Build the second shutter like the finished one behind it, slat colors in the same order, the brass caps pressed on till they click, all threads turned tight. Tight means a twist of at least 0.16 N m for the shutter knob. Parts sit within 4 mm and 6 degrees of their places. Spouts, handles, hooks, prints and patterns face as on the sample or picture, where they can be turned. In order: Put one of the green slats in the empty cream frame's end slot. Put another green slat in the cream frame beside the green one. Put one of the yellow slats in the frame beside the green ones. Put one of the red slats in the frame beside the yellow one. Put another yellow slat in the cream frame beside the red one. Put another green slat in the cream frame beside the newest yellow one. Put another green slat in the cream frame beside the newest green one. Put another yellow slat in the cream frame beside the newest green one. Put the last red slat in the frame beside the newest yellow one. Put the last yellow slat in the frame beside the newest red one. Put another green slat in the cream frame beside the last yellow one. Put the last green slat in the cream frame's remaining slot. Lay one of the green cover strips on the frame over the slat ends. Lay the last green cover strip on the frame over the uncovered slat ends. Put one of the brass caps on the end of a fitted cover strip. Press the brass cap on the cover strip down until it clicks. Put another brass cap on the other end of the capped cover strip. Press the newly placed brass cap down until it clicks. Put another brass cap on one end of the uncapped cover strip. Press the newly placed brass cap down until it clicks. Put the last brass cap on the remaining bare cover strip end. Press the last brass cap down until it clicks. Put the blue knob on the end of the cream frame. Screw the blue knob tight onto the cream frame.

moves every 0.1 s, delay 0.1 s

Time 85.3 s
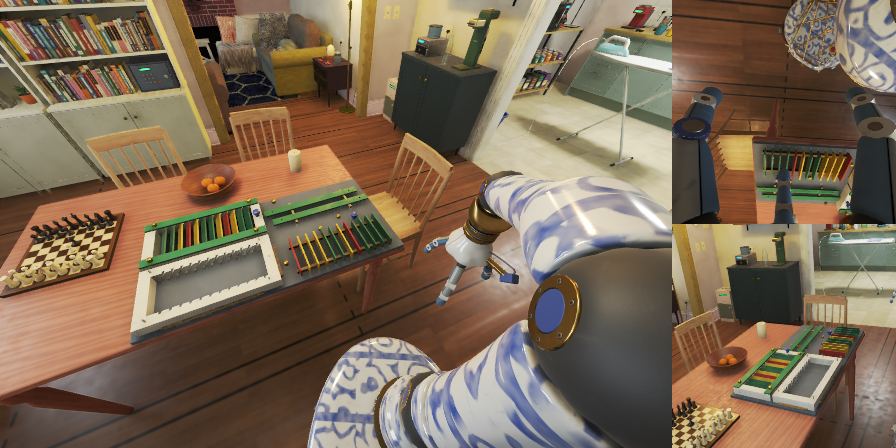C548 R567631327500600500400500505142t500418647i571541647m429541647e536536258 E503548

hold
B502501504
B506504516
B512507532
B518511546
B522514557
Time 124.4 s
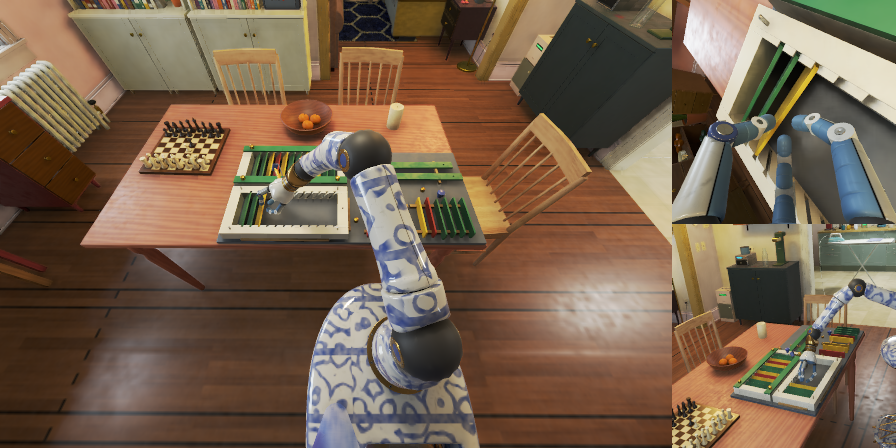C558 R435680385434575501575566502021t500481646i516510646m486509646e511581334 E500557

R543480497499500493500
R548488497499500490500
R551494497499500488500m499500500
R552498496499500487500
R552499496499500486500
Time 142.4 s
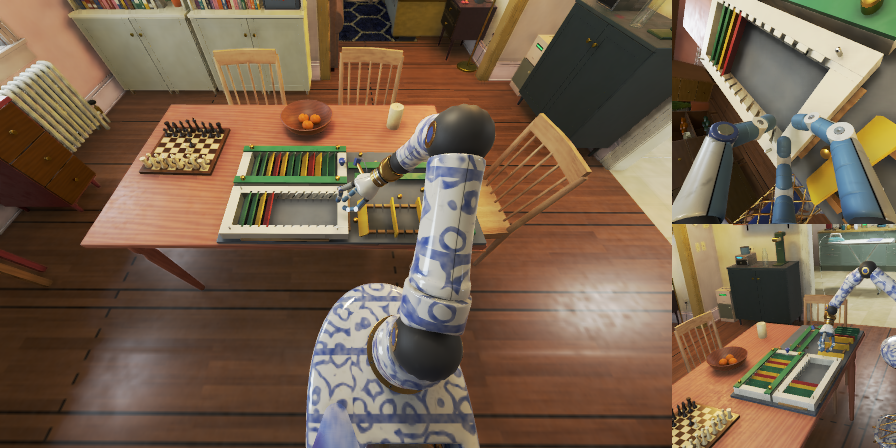C557 R507673381432573499573568501022t500481647i517509647m483510646e547566328 E500557

R553507495500501505500
R543513497500501504500
R528521498500500503500
R514523499
R505519499
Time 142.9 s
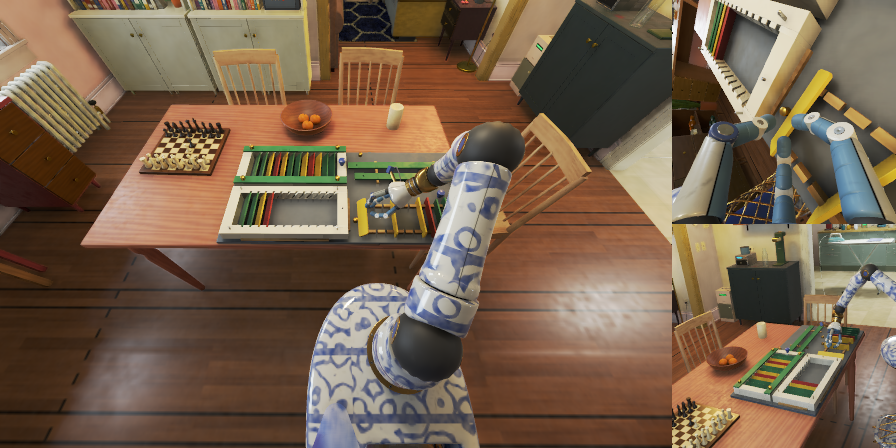C557 R531680379426567500567574501022t500481647i517509647m483510646e562575330 E500557

R500511500
R499504500
hold
hold
R498503501
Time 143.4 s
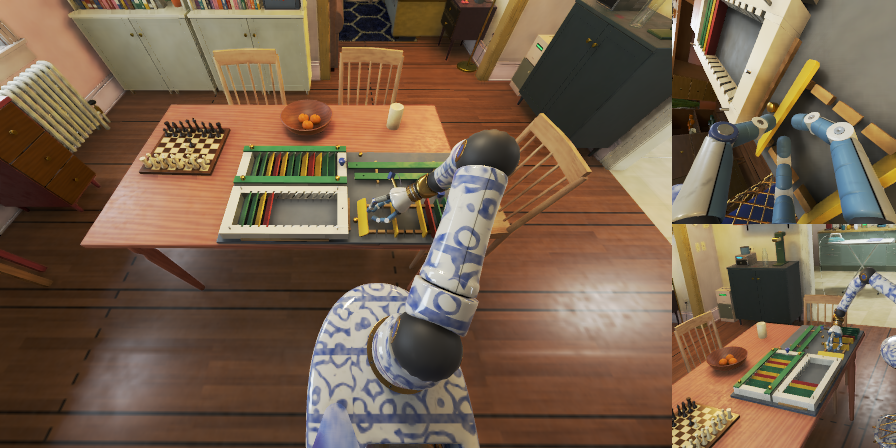C557 R532685379426567500567574501022t500481647i517509647m483510646e564579332 E500557

R495506501
R492508501
R491507500
R491505500
R492504500
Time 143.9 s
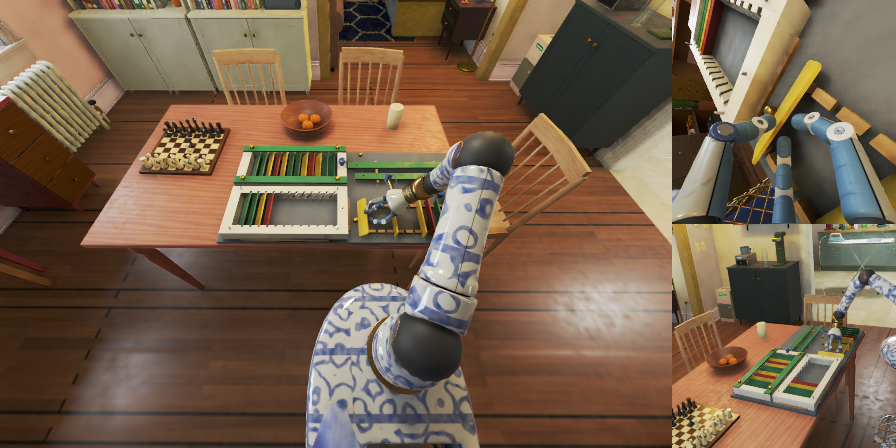C557 R529688379426567500567574501022t500481647i517509647m483510646e563580333 E500557

R495502500
hold
hold
hold
Rt500505500i495498500m504498500
hold
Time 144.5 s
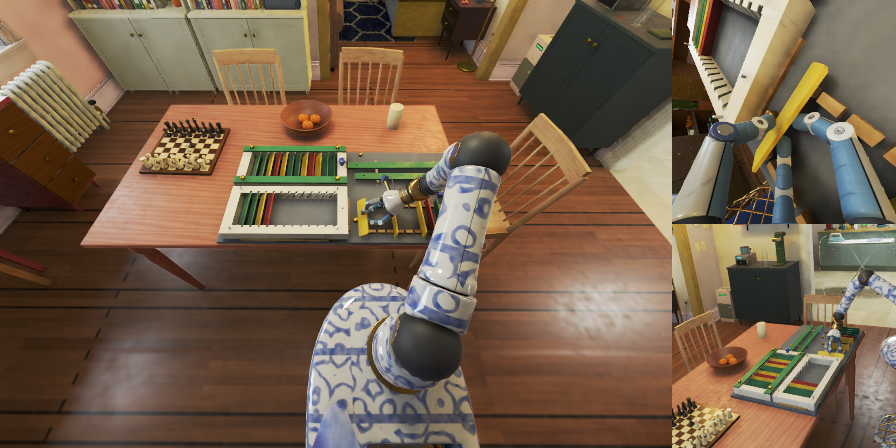C557 R527689379426567500567574501022t500481647i517509647m483510646e562581334 E500557

Rt500505500i495497500m504497500
Rt500505500i495497500m504497500
Rt500505500i495497500m504497500
Rt500500499i499499500m505497500
Rt500499499m505497499
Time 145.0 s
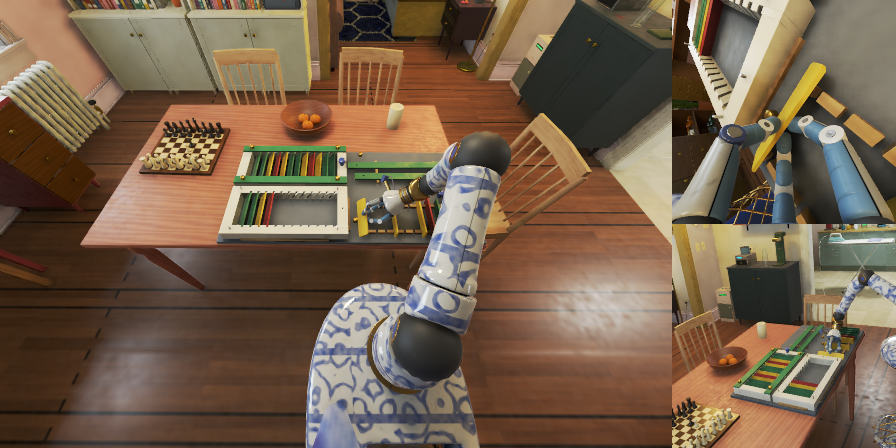C557 R527689379426567500567574501009t500487647i510507648m489507647e562581334 E500557

Rm506496499
Rt500506498i492495496m506496497
Rt500517492i480488487m517490488
Rt500526484i471483476m526484477
Rt500527482i472482474m528482473
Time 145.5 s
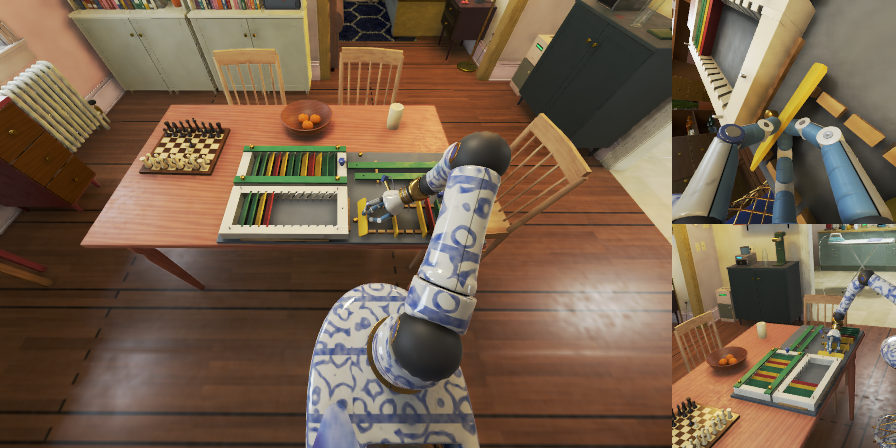C557 R527689379426567500567574501002t500488646i506505646m494505646e562581334 E500557

Ri471482473m529482473
hold
hold
R500493500t500525484
R500485500
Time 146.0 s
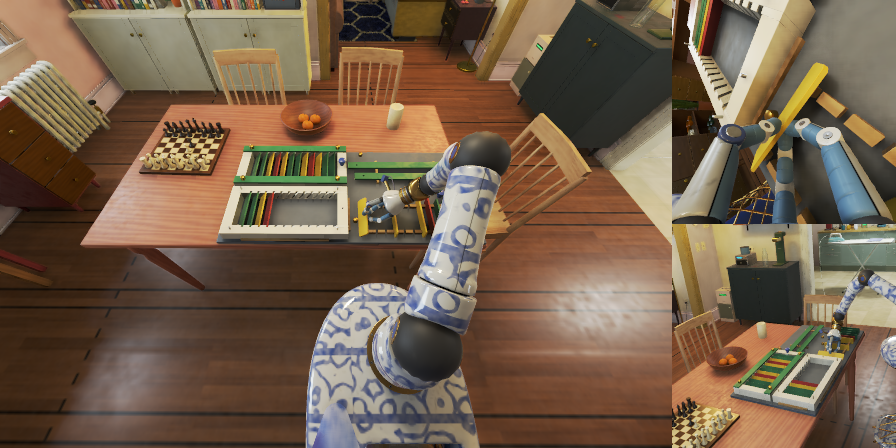C557 R527689379426567500567574501001t500489646i505505645m495505645e562581333 E500557

R500474500
R499464500
R493460501
R485463501500500500500
R469477503500500499500
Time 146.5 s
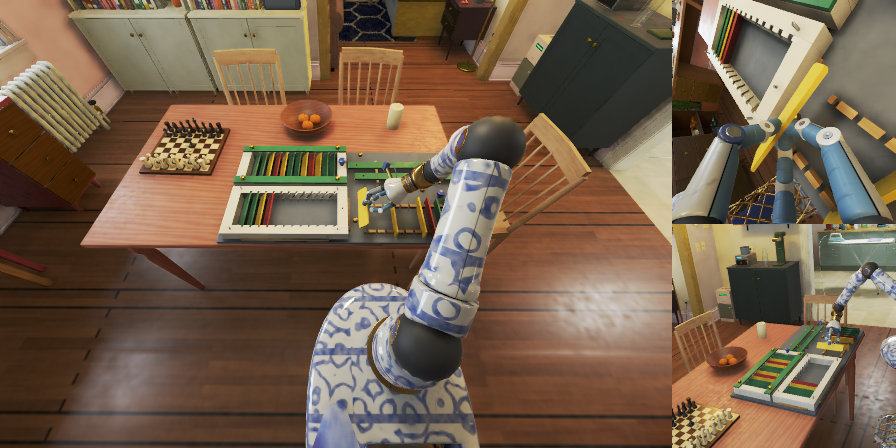C557 R525672380426567500567574501001t500489646i505505645m495505645e559570328 E500557

R454491504499499497500
R447500504499499496500
R447502504499499497500
R447502504499500497500
R447502504499500497500
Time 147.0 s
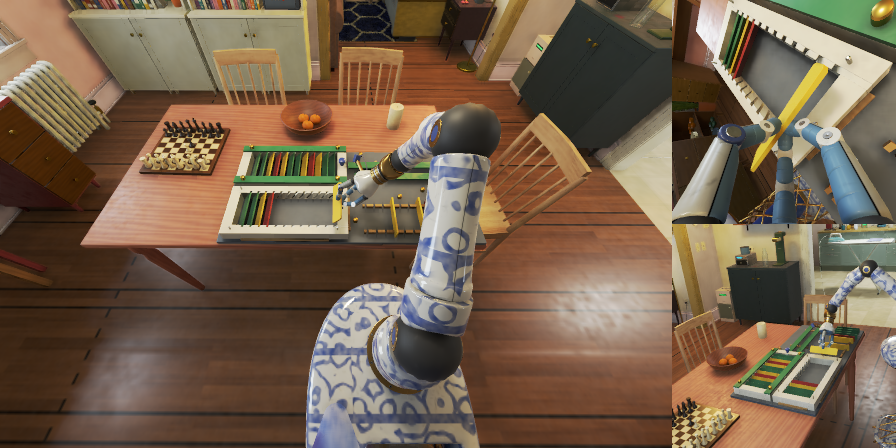C557 R500669381430571498571570500001t500489646i505505645m495505645e546564327 E500557

R446501504499499497500
R447501504500499496500
R447502504500500496500
R447502504500500497500
R452505504500500497500
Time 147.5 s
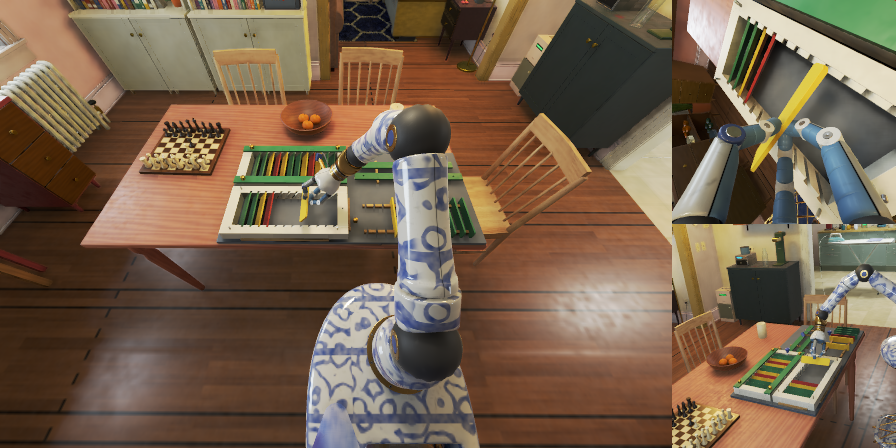C557 R470670384435576496576565500001t500489646i505505645m495505645e530566329 E500557

R459509502500500498500
R472511501500500499500
R485510500
R495506500
hold
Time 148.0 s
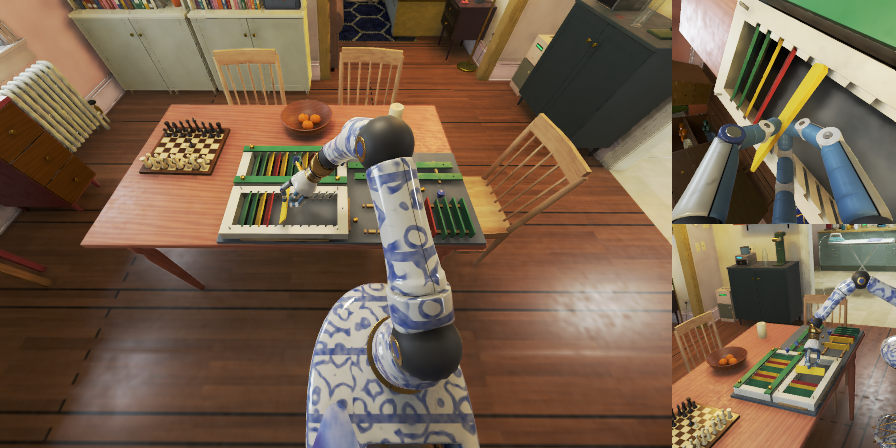C557 R454675384437577495578563500001t500489646i505505645m495505645e518572331 E500557

hold
R500499500
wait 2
R496504500500499502500
R493509501500498504500
R493510501
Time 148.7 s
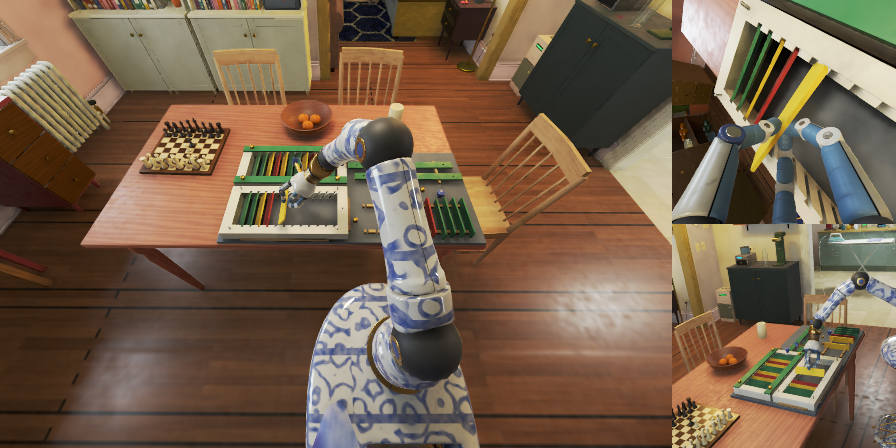C557 R453676384435576494576565501001t500489646i505505645m495505645e518573332 E500557

R494507500
R495504500
R496503502500501500500
R497503502502502500500
R497504500503502500500
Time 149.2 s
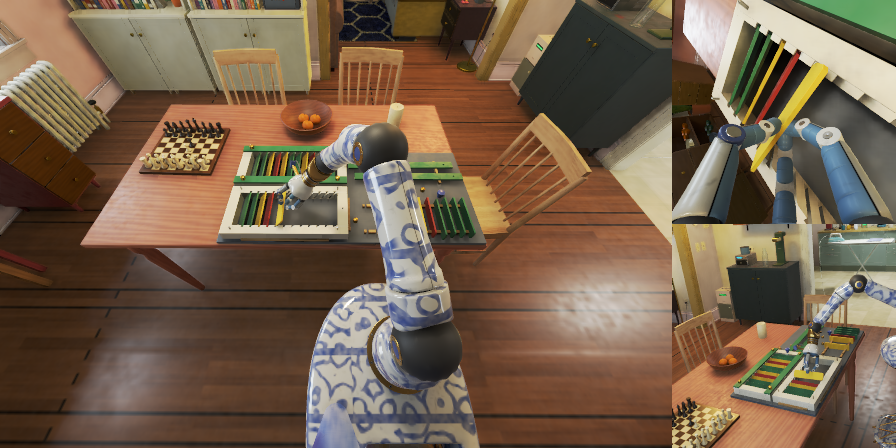C557 R450680385434575495575566501001t500489646i505505645m495505645e517577334 E500557

R497505499502502500500
R494507498502502500500
R491509499
R490511499
R491511500
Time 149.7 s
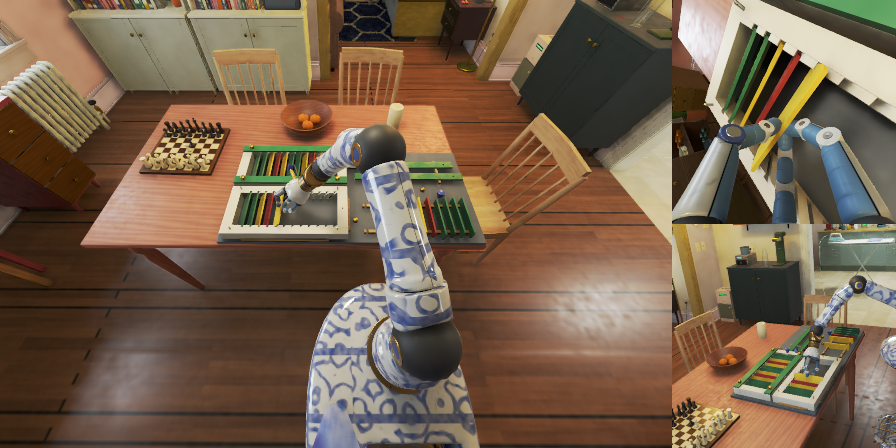C557 R446684385434575499575566501000t500489646i505505645m495505645e516578335 E500557

R493509500
R495506499i472483474
Rm528483474
hold
hold
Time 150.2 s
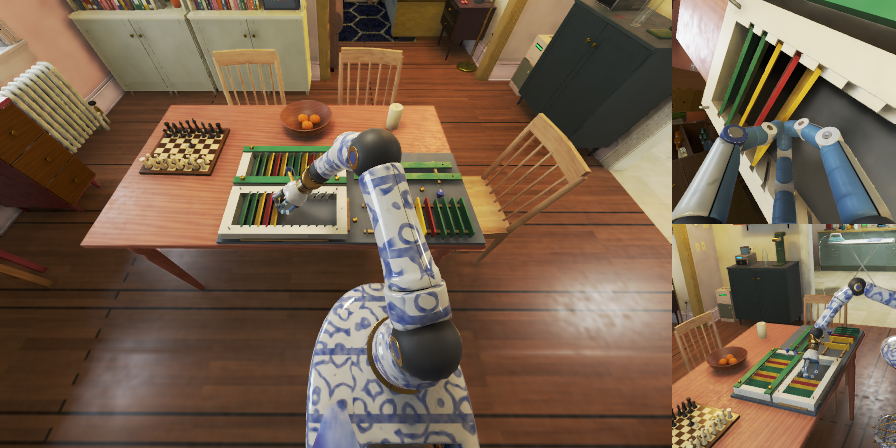C557 R444686385434575500575566501000t500493644i505504645m495504645e515581336 E500557

R497504499t500518488i475485478m525485477
R499502499t500507495i488492490m512492489
R500500498t500493501i505502499m495502499
R502497498t500488503i512506502m489506502
R505494499t500487504
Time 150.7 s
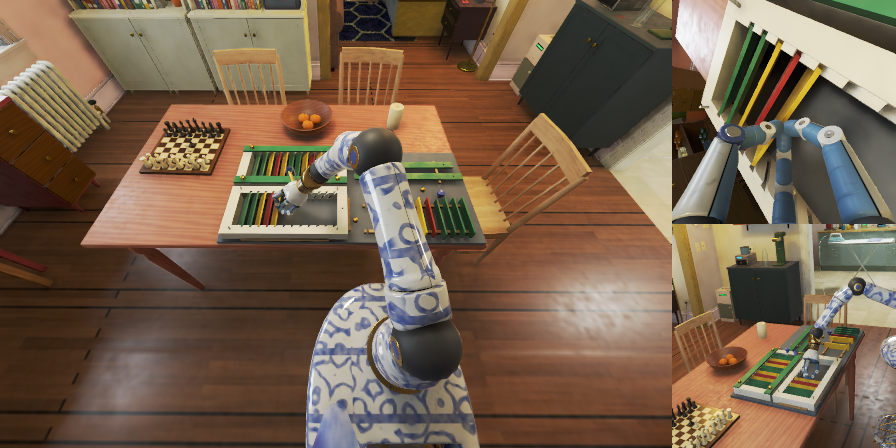C558 R445685384434575499575566501002t500490643i507504644m493504644e515580336 E500557

R508491500
R512485500t500498501
R515482500t500501500
R514484500
R509489499
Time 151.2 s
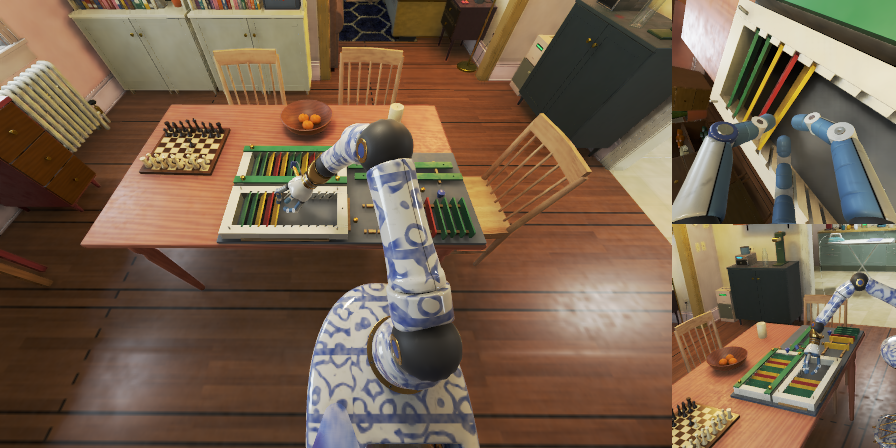C557 R451678385434575500575566501022t500480647i516509646m484509647e518575334 E500557

R504495500
hold
R500500500
hold
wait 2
R505495500
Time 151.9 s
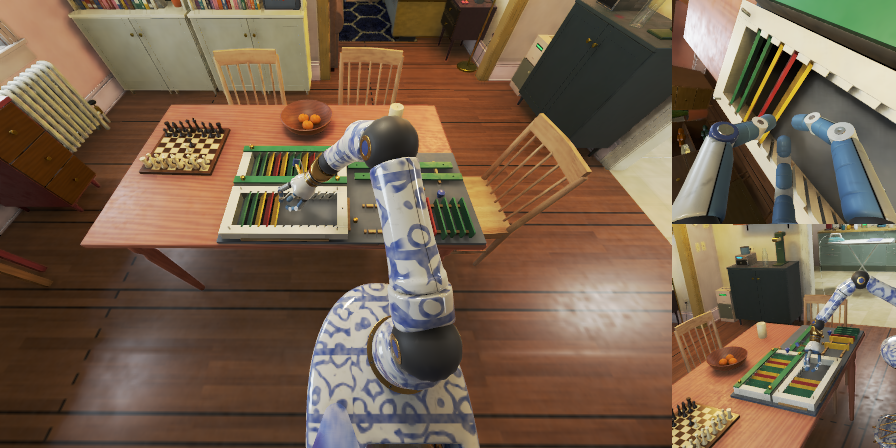C557 R453677384434575499575566501022t500481647i516510646m484509647e520573332 E500557

R512491500
R526491499500500498500
R539493497500500495500
R548495497500500493500
R552498497500500492500
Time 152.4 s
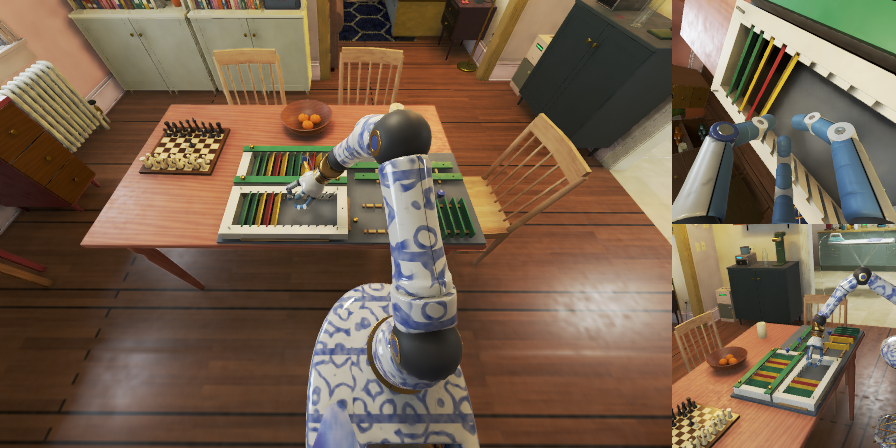C558 R463673384437577500577563501022t500481647i516510646m484509647e524568330 E500557

R554499497499500491500
R555499496499500491500
R554499496499500492500
R554499497500500492500
R555500497500500491500
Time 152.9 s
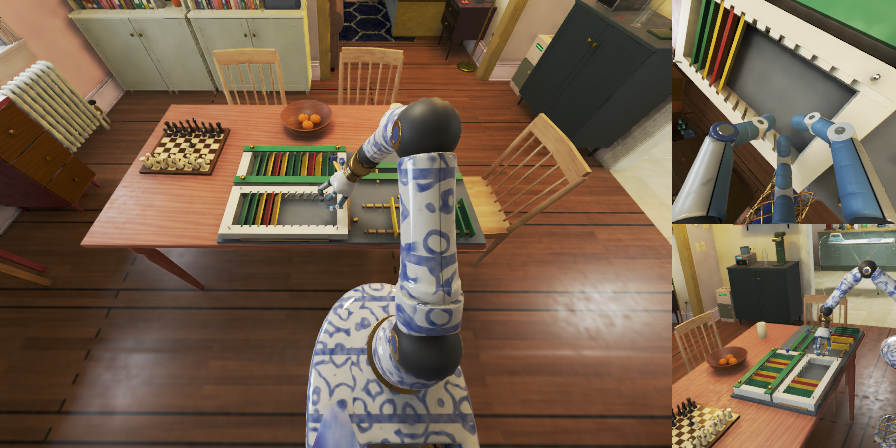C557 R492673382449586500586551500022t500481647i516510646m484509647e531561325 E500557

R554499497500500491500
R553499496499500491500
R554500496499500491500
R554500497500500491500
R554499497500500491500
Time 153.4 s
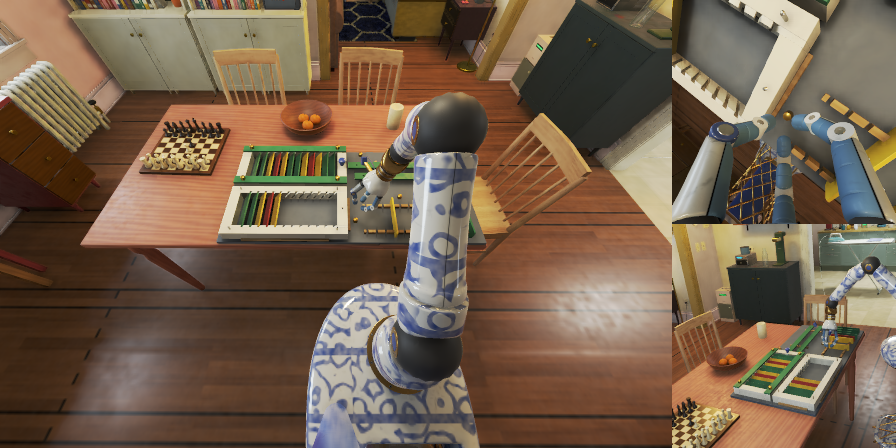C557 R522673380463593500593537500022t500481647i516510646m484509647e537558322 E500557

R554499497500500491500
R554499497500500491500
R553499496500500492500
R553499496500500492500
R554500497500500491500
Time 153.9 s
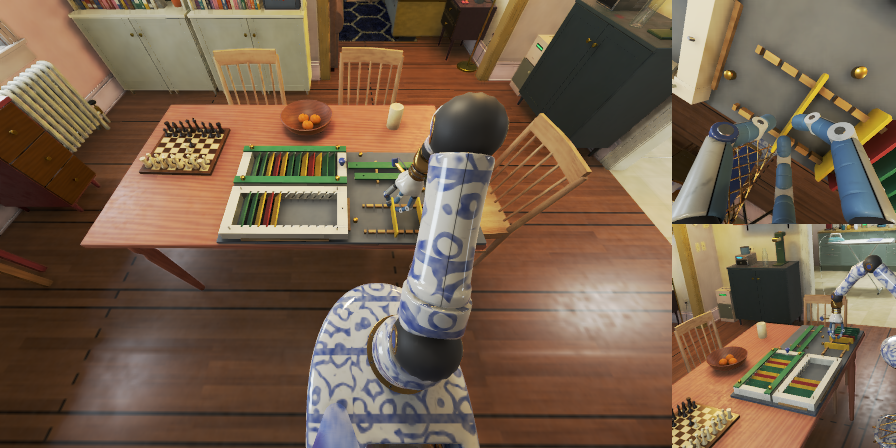C557 R552672379477597501597523500022t500481647i516510646m484509647e543558322 E500557

R554500497499500491500
R553499497500500491500
R552500497500500491500
R549504497500500492500
R540509498500500493500
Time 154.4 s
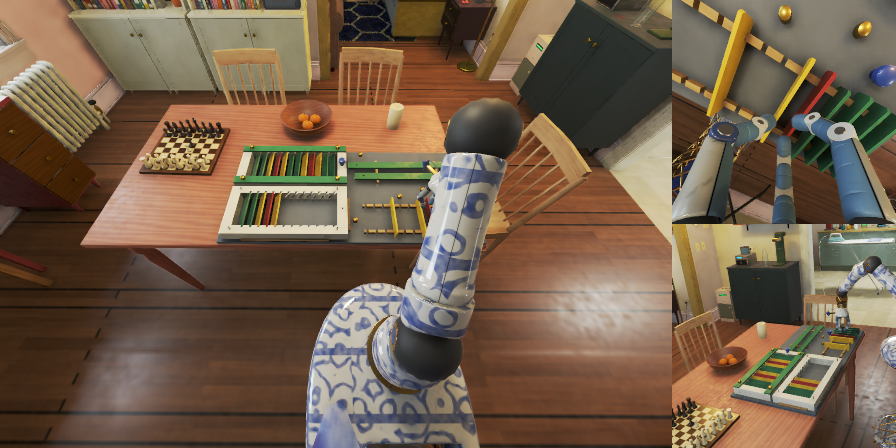C557 R582672377493600500600507500022t500481647i516510646m484509647e550560323 E500557

R526512498
R511512499500500498500
R504508500
hold
hold
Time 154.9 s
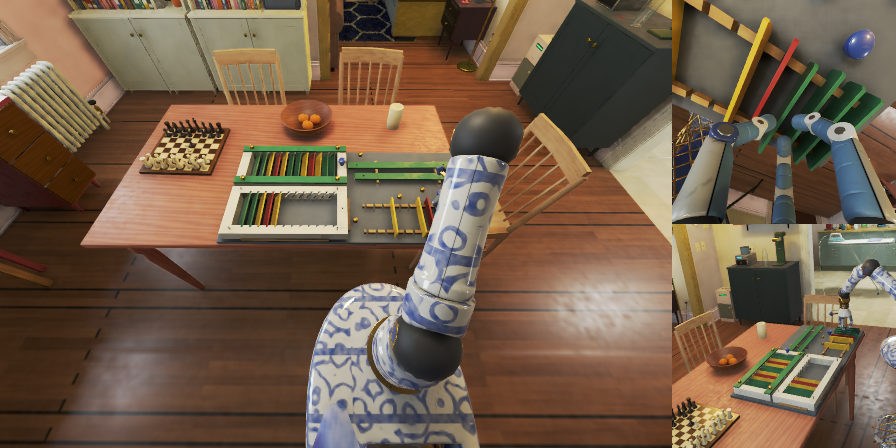C557 R595678376499600500600501500022t500481647i516510646m484509647e554565326 E500557

hold
hold
R500504500
R501509500501501499500
R501513500
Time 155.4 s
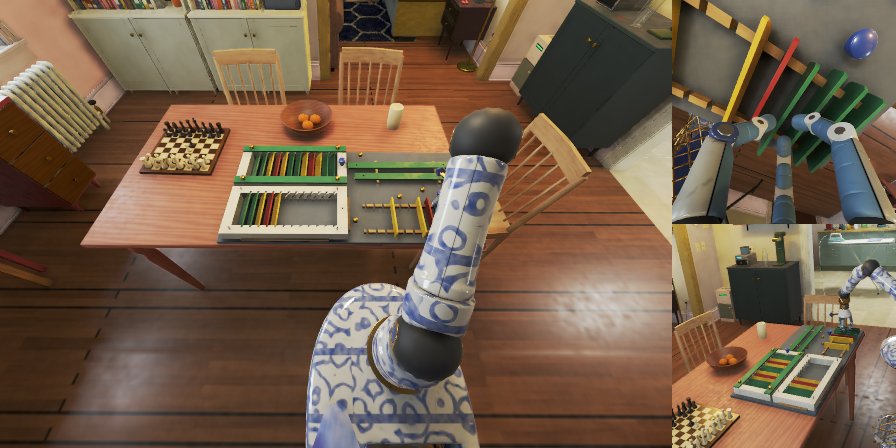C557 R595679376500600500600500500022t500481647i516510646m484509647e554566326 E500557

R500514499
R500513499
R500510500
R500505500
hold
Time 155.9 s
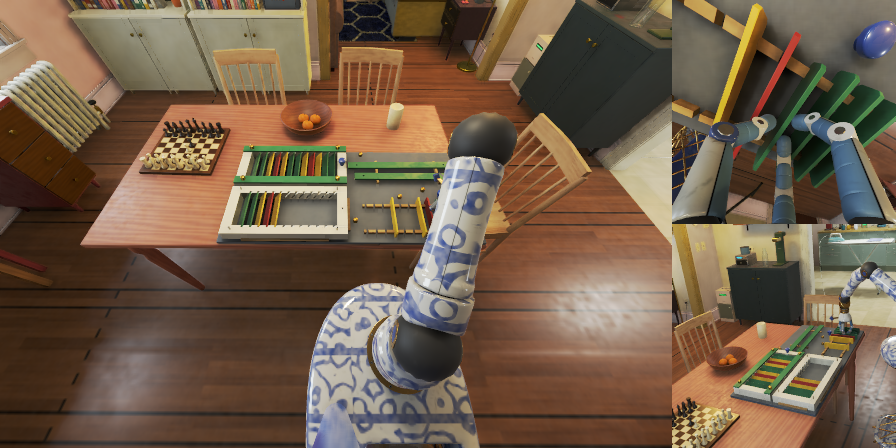C557 R595686376500600501600500499022t500481647i516510646m484509647e556569328 E500557

hold
Rt500503500i498499500m503499500
Rt500505500i496498500m504497500
Rt500505500m505497500
Rt500505500i496497500m505497500
Rt500505500i496497500m505497500
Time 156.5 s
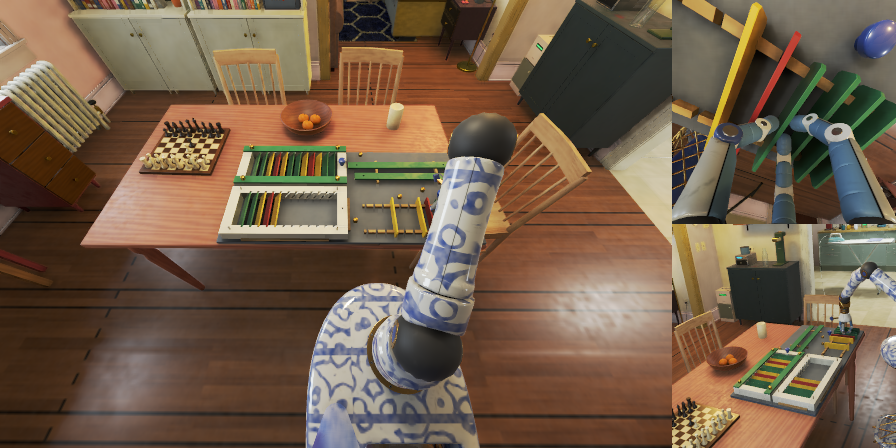C557 R595686376501600501600500499014t500485647i514508647m487507647e556569329 E500557

Rt500501500i496497500m501499500
Ri495497500
Ri495497499
Rt500508497i494496496m508495496
Rt500518490i483489487m521488486
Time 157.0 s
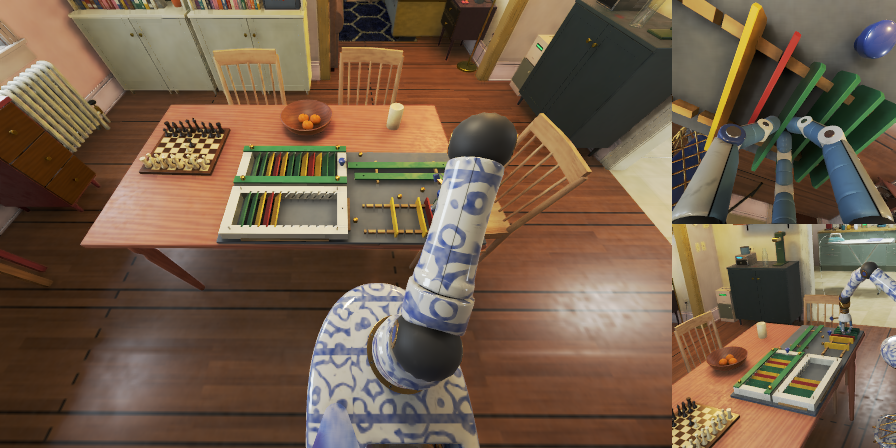C557 R595686376501600501600499499008t500486647i509506647m489506647e556569329 E500557

Rt500527483i474483477m529482476
Rt500528481i473482475m528481475
R500499500m526482476
R500494500t500526482i472482474m527482474
R500486500t500526483
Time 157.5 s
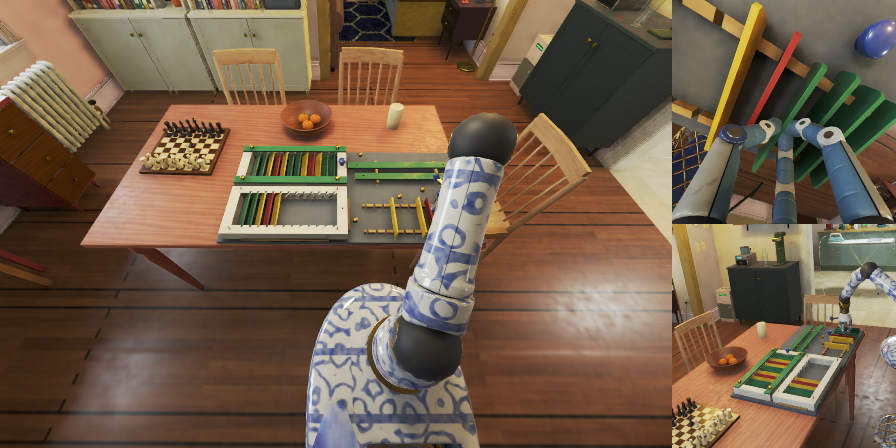C557 R595686376500600501600500499001t500489646i506505645m495505645e556569329 E500557

R499474500
R496464501
R484464501499500503500
R471471502499500505500
R459484503499500507500
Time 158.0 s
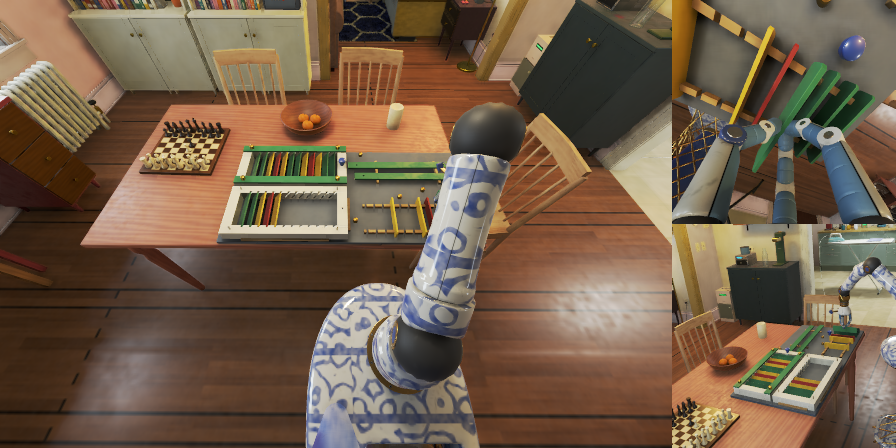C557 R592671376499600501600501499001t500489646i505505645m495505645e552561324 E500557

R451495504499499508500
R447500504499499509500
R447501504500500509500
R448501503500500509500
R448501504499500509500
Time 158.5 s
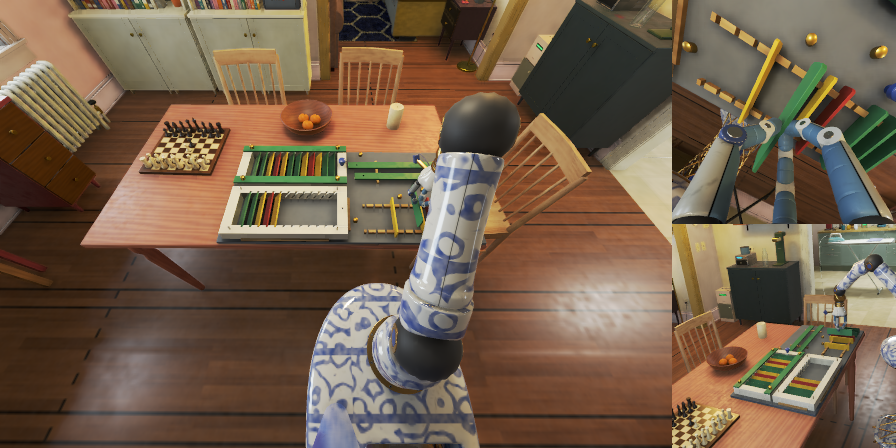C557 R566668378485599500599515500001t500489646i505505645m495505645e545557320 E500557

R447500504499500509500
R447500503499500509500
R448500503500500509500
R448501504500499509500
R448501504499499509500
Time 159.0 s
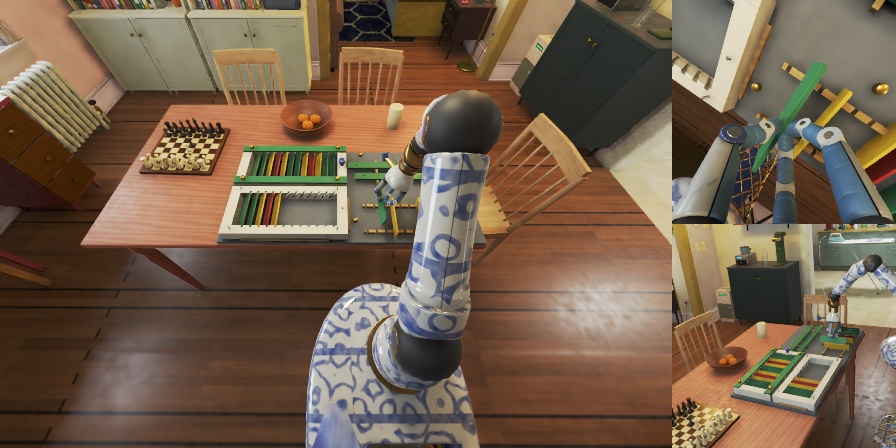C557 R536668380469595498595531500001t500489646i505505645m495505645e539556321 E500557

R448501504499500509500
R448501503500500509500
R448501503500500509500
R447501504500500509500
R447501504500500509500
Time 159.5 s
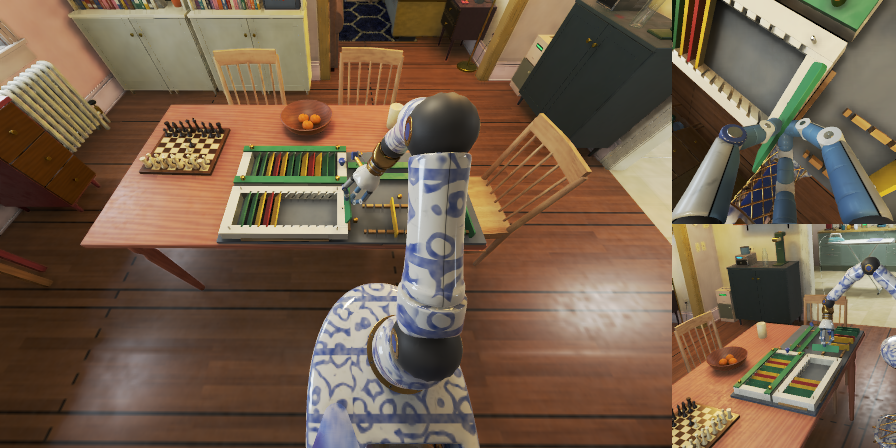C557 R507668382455589497589545500001t500489646i505505645m495505645e533558323 E500557

R448501504500500509500
R448500504500500509500
R449501504500500509500
R450503503500500509500
R457510502500500507500
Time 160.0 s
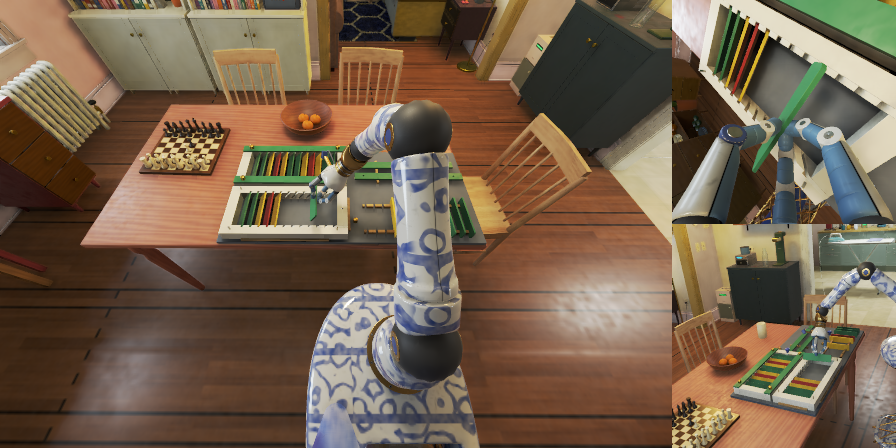C557 R478669384441581496581559500001t500489646i505505645m495505645e527564327 E500557

R465516501500500504500
R476515501
R486511500
R494506499
R499502500
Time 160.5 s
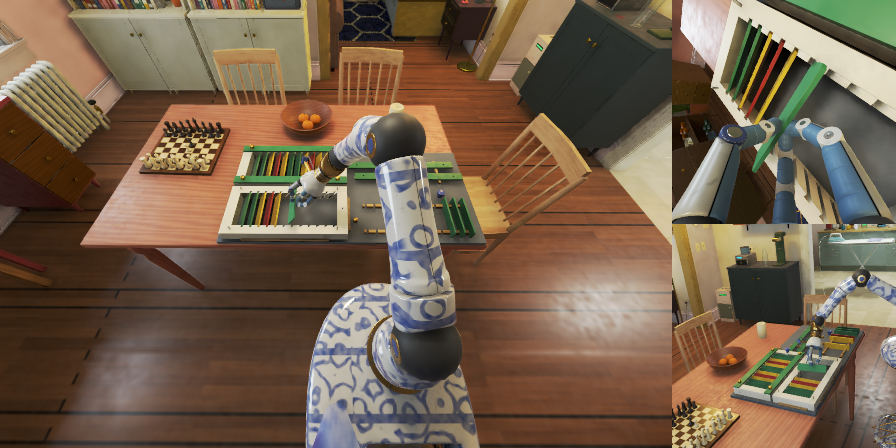C557 R461675384436577495577564500001t500489646i505505645m495505645e522571332 E500557

hold
hold
R501500500
hold
hold
R501499500
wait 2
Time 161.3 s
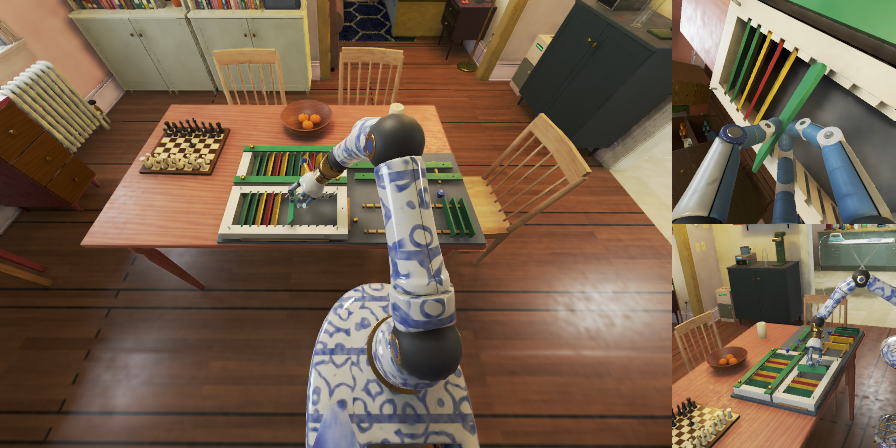C557 R461676384436577495577564500001t500489646i505505645m495505645e522571332 E500557

hold
R497504500500500502500e498504502
R494507500499501504500
R493508500
R495507500
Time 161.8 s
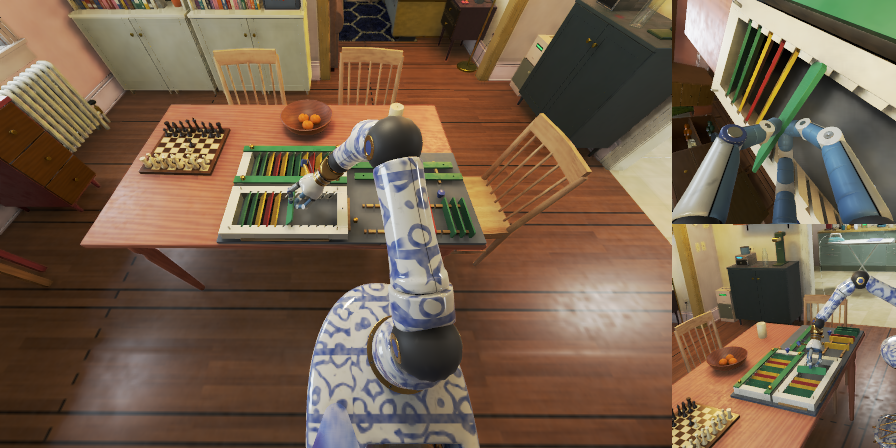C557 R459677384433574495574567499001t500489646i505505645m495505645e522573333 E500557

R496505501
R497503502501501500500
R497503501502502500500
R497504499502502500500
R496505499502502500500
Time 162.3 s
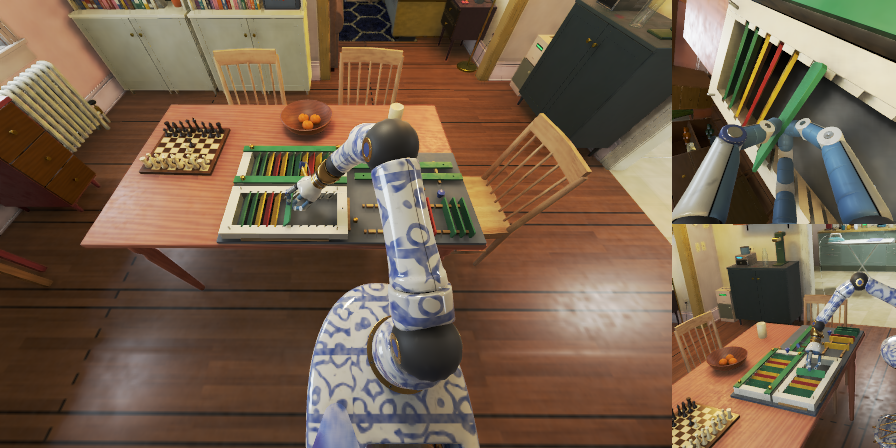C557 R457680385433574498574567498001t500489646i505505645m495505645e521575334 E500557

R494507498502501500500
R492510499i473482475
R490511499
R490511499
R492509500
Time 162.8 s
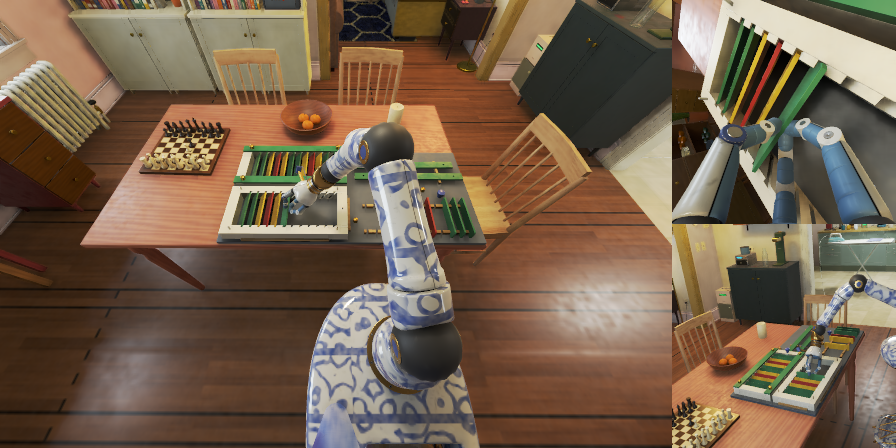C557 R453685384433574500574567499001t500489646i505505645m495505645e520578335 E500557

R495505500
hold
hold
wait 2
R501499500t500520488i478486482m522486482
Rt500507497i492495495m508495495
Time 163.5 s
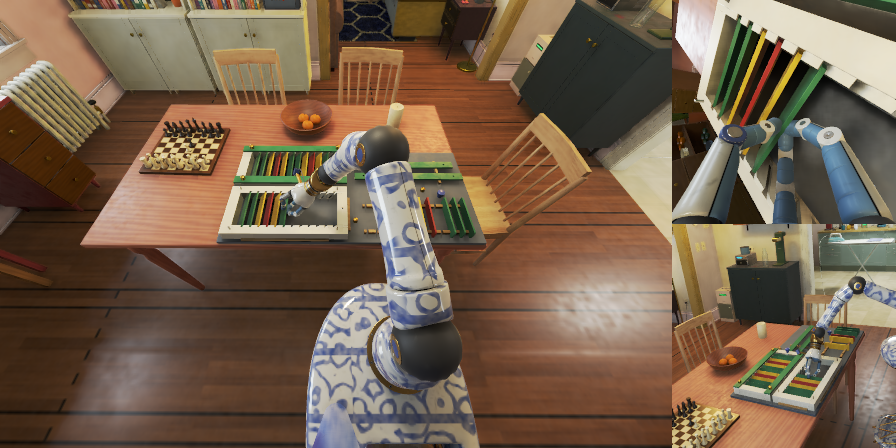C557 R451687384433574500574567499001t500489646i505505645m495505645e519580336 E500557

R501499500t500499500i501500500m499500500
Rt500499500i501500500m499500500
R501499500t500499499i501501499m499501499
R501498500t500499499i501501499m499501499
R505494500t500495499i505503500m494503500
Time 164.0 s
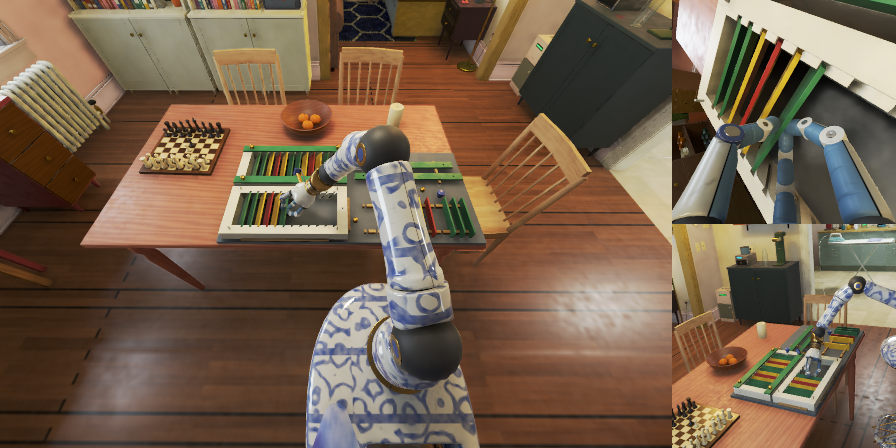C557 R451686384433574500574567499006t500486647i508507645m493507645e519580336 E500557

R510488500t500493500i507503501m492503501
R519479500t500496500i507502501
R528473499500500499500i505501501m495501501
R539475498500500497500m497500501
R547482498500500495500
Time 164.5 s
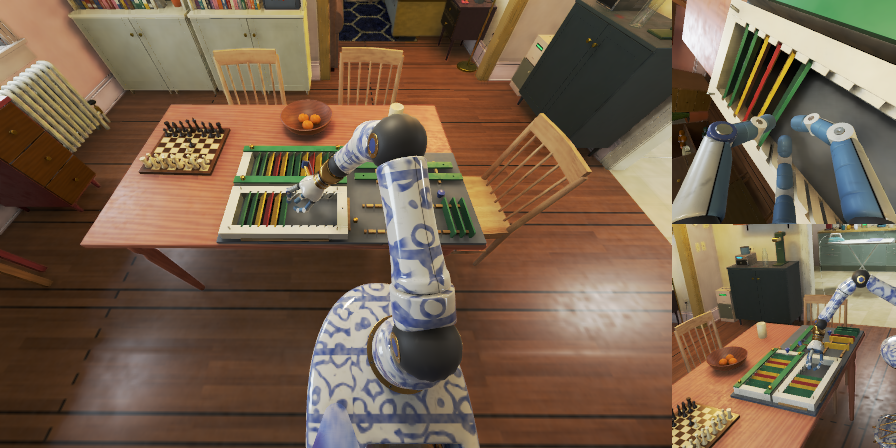C557 R461677384434575501575566499021t500481646i515509646m485510646e523572333 E500557

R552490499499500493500
R555496498499500492500
R555498498500499492500
R556499498500499491500
R555500497499500491500
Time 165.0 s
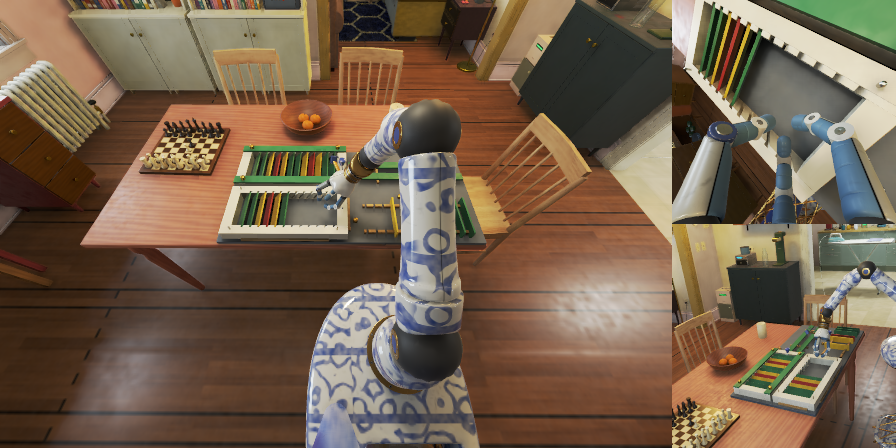C557 R490673383444583501583556499022t500481646i516510646m484509646e531563327 E500557

R555500497499500491500
R555499498500499491500
R555499498500499491500
R555499498500500491500
R555499498499500491500
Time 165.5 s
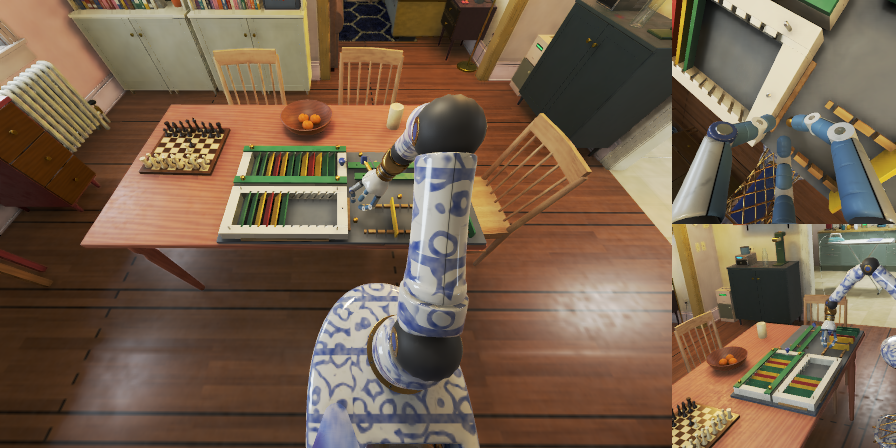C557 R521673382458591501591542499022t500481646i516510646m484509646e537559324 E500557

R554499498499500491500
R554500498500500491500
R554499497500500492500
R554499498500500492500
R554499498500500491500
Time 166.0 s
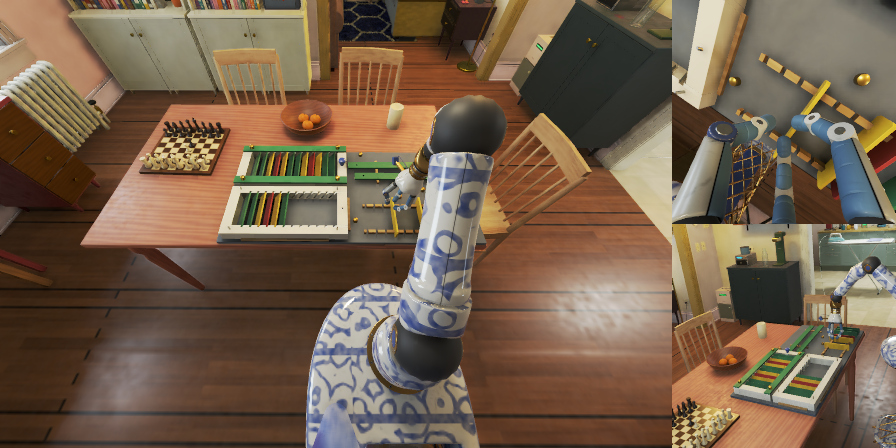C557 R551672381472596500596528499022t500481646i516510646m484509646e544559323 E500557

R554499498500499491500
R554499498500499491500
R554500498500500491500
R554500497500500491500
R554500497500500491500
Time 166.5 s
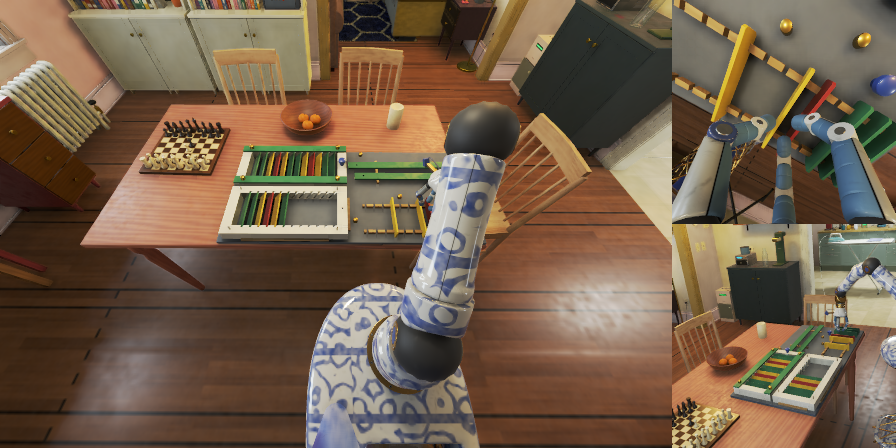C557 R581672379488599500599512500022t500481646i516510646m484509646e551562325 E500557

R549504498500500492500
R542508498500500493500
R527512499500500495500
R512512500
R503508500
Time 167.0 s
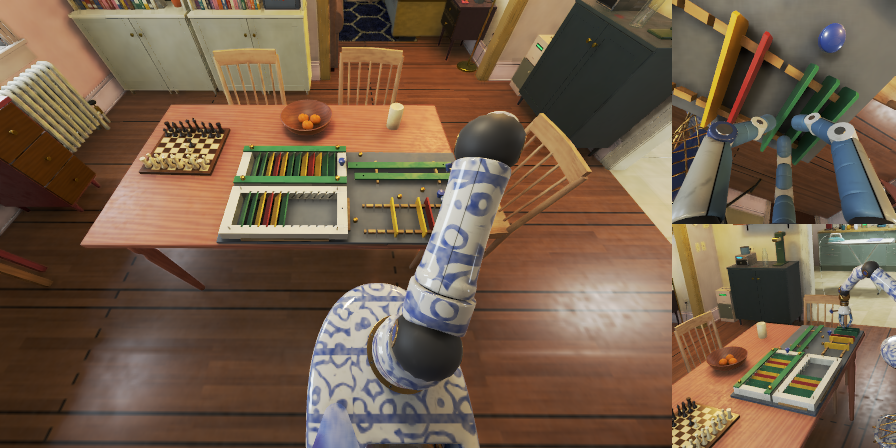C557 R603676378499600500600501500022t500481646i516510646m484509646e558568327 E500557

hold
hold
hold
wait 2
R499499500
hold
